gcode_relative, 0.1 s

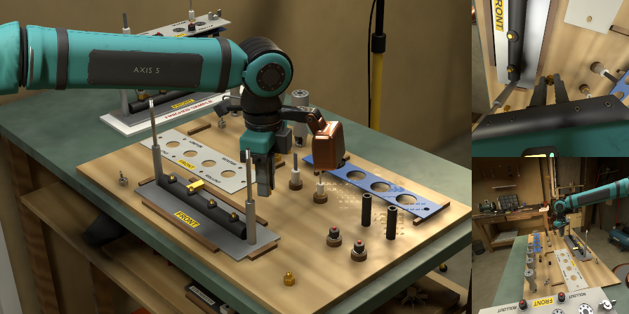R 734 -107 928, 0 0 -100, 75 66 0, 15. Camera 218 -1101 1608, 37 79 -48, 89 -44 -5

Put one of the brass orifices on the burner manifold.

G91 G1 X-16.1 Y20.2 Z11.3 A0.1 B0.1 C2.0 S9.5
